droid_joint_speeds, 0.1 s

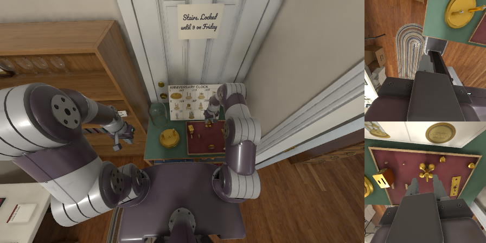R joints 5 55 23 73 -2 29 -18, 523 -240 106, 0 0 -100, 25 -97 0, 39. L joints 18 -11 29 131 2 31 -20, 282 241 324, 1 0 -100, 0 -100 0, 0. Torso joints 918. Base. Camera 21 -24 902, 54 -1 -84, -3 -100 -1

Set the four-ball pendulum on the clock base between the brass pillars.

[0.02, 0.11, -0.03, -0.10, 0.02, 0.03, 0.00, 0.58, 0.00, 0.00, 0.00, 0.00, 0.00, 0.00, 0.00, 1.00, -0.001, 0.000, 0.000, 0.00]
